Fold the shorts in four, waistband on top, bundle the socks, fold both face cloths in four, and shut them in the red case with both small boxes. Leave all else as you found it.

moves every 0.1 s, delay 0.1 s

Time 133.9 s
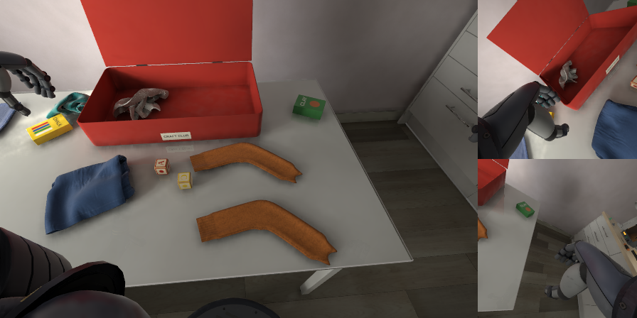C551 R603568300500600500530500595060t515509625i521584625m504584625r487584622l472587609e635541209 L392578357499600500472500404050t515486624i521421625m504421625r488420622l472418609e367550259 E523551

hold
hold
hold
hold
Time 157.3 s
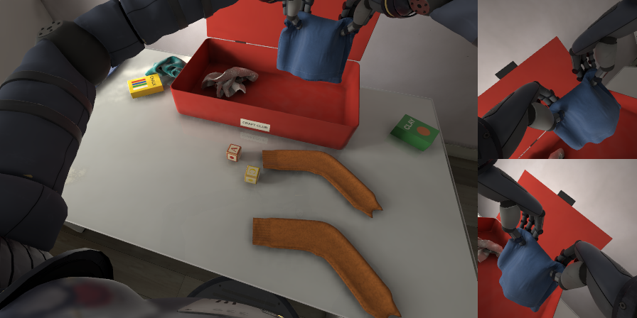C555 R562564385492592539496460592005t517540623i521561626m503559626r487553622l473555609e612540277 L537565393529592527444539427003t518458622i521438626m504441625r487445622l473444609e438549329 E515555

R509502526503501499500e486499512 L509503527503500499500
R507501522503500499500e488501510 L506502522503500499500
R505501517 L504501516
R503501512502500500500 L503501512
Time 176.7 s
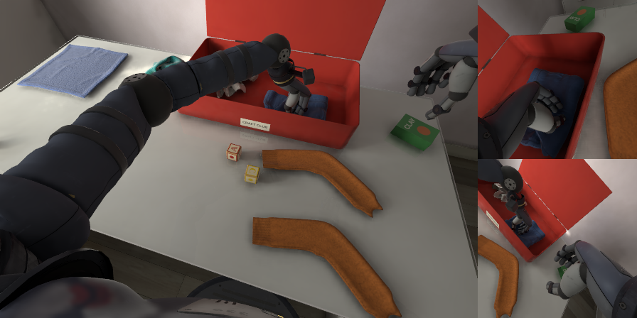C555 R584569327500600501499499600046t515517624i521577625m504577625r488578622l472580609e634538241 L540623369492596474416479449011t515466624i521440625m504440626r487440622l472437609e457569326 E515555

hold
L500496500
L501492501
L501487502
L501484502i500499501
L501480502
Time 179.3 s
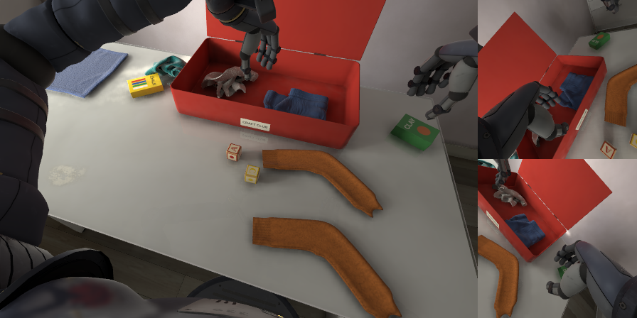C555 R584569327500600500499500600046t515517624i521577625m504577625r488578622l472580609e634538241 L510574359500600501425501433046t515483624i521423626m504423626r487422622l472420609e415548323 E515555

L480498486500498500500
L485499489499499500500
L489500492499499500500
hold
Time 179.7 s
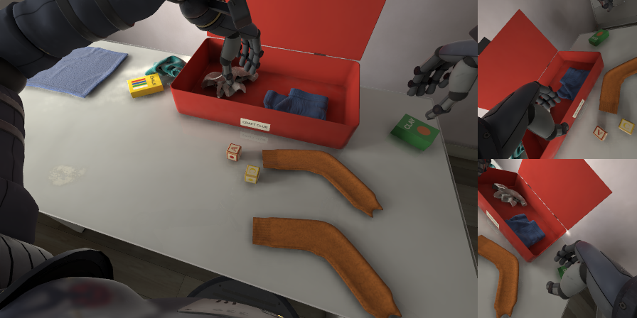C555 R584569327500600500499500600046t515517624i521577625m504577625r488578622l472580609e634538241 L501572352500600501428501431046t515483624i521423626m504423626r487422622l472420609e406548319 E515555

hold
hold
hold
B499500500
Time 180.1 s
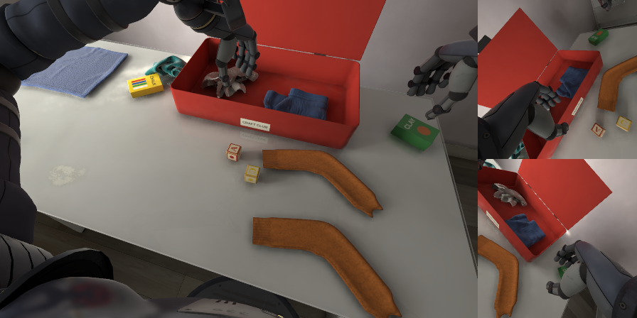C555 R584569327500600500499500600046t515517624i521577625m504577625r488578622l472580609e634538241 L499572350500600500428500430046t515483624i521423626m504423626r487422622l472420609e405548318 E515555

B490500500
B475500500
L498498497 B460500496
B453501490
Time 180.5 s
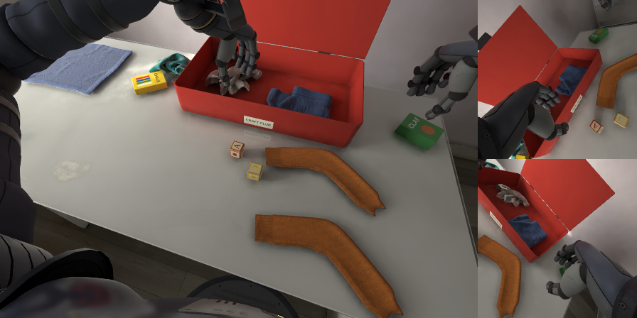C556 R583569326500600500499500600046t515517624i521577625m504577625r488578622l472580609e633538239 L498573350500600499428499430046t515483624i521423626m504423626r487422622l472420609e405548316 E515555

B453501490
B462501492
R501502503499500500500 B477501494
hold
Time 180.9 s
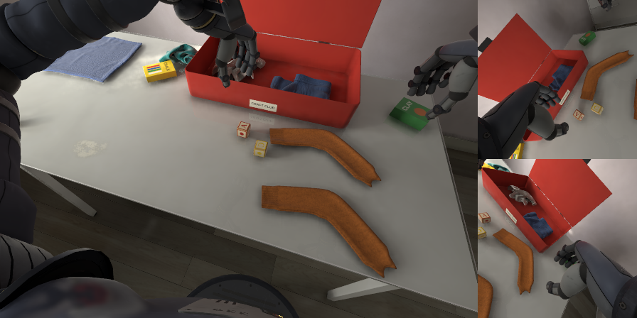C555 R584568327500600501499499600046t515517624i521577625m504577625r488578622l472580609e634538242 L499572351500600501428501430046t515483624i521423626m504423626r487422622l472420609e405548320 E515555

hold
hold
hold
hold
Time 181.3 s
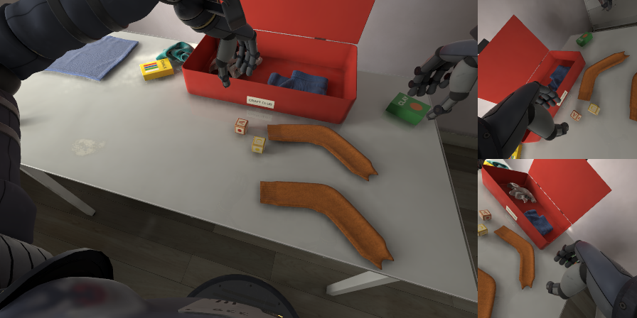C555 R584569326500600500499500600046t515517624i521577625m504577625r488578622l472580609e634538240 L499573350500600500428500430046t515483624i521423626m504423626r487422622l472420609e405548318 E515555

hold
hold
hold
hold
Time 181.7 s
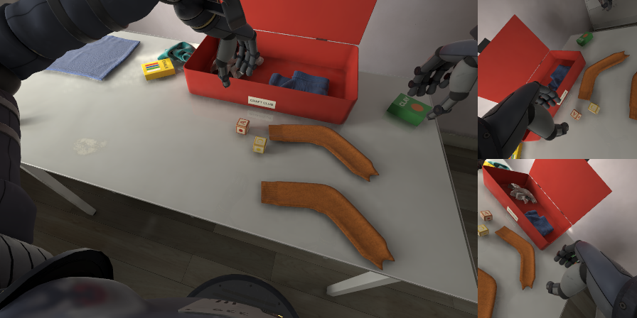C555 R584569326500600500499500600046t515517624i521577625m504577625r488578622l472580609e634538241 L499572350500600500428500430046t515483624i521423626m504423626r487422622l472420609e405548318 E515555

hold
B500500500
R498501500499500502500
R494503501499500505500
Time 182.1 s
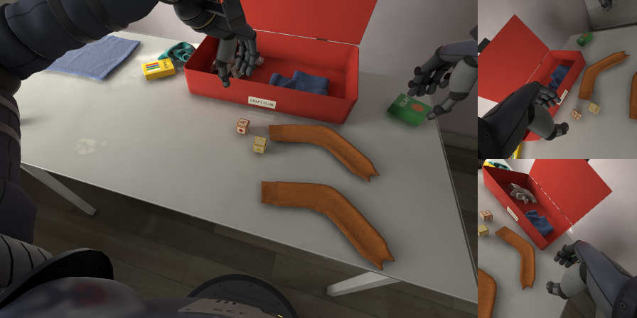C555 R584569326500600500499500600046t515517624i521577625m504577625r488578622l472580609e634538241 L499572351500600500428500430046t515483624i521423626m504423626r487422622l472420609e405548318 E515555

R490506502498501508500
R486507502496502512500
R482508503495502516500
R479509505494503519500
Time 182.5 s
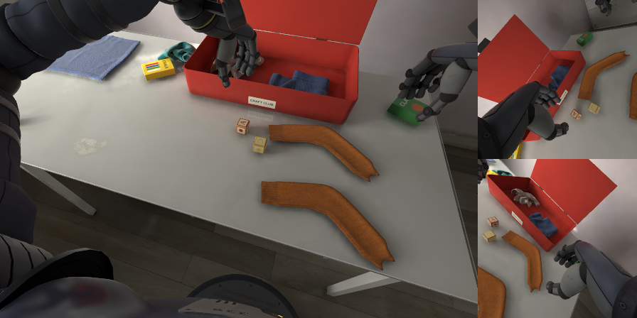C555 R580570327491600498500502600046t515517624i521577625m504577625r488578622l472580609e634539242 L499572351500600500428500430046t515483624i521423626m504423626r487422622l472420609e405548318 E515555

R476508506493504522500e499506506
R474506507492506526500e499505505
R472504508491508529500e499507505
R472502511489510532500e498511508
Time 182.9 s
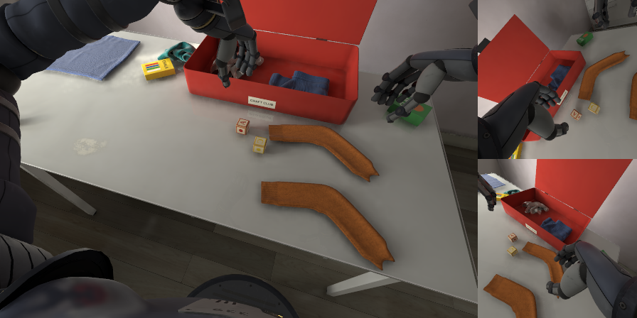C555 R570573329462592489502512599046t515517624i521577625m504577625r488578622l472580609e633542244 L499572350500600500428500430046t515483624i521423626m504423626r487422622l472420609e405548318 E515555

R472497512487512534500e498513508
R473490511485515536500e499510504
R472482508483516538500e499507503
R473474505480516539500e500504500
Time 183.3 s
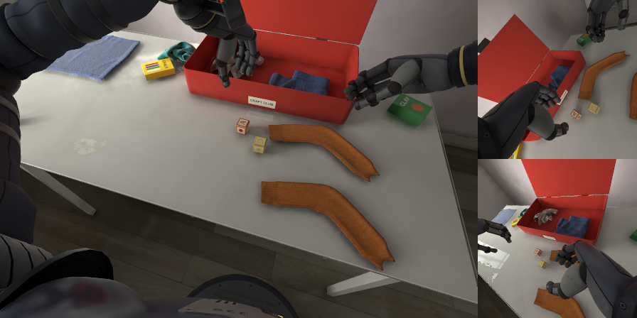C555 R554571333418555486508536593046t515517624i521577625m504577625r488578622l472580609e632546247 L499572350500600500428500430046t515483624i521423626m504423626r487422622l472420609e405548318 E515555

R476470504477517540500e500504500
R483469506474517541500e501504498 Le501500500
R490470510471518543500
R498475515467519543500
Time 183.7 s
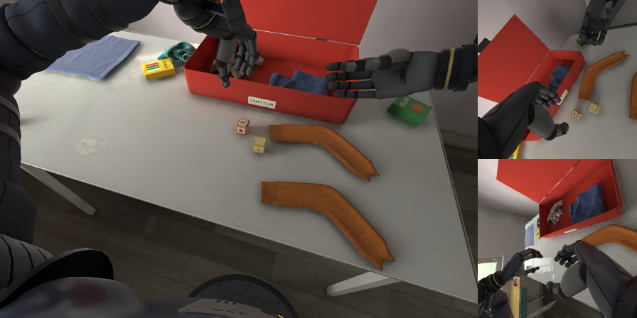C555 R544557337400497500498567574046t515517624i521577625m504577625r488578622l472580609e632548248 L499573351500600500428500430046t515483624i521423626m504423626r487422622l472420609e405548318 E515555

R505481519464519543500
R511488521462519544500e501499499
R516497522460519544500e501496499
R521508522458519543500e501498499
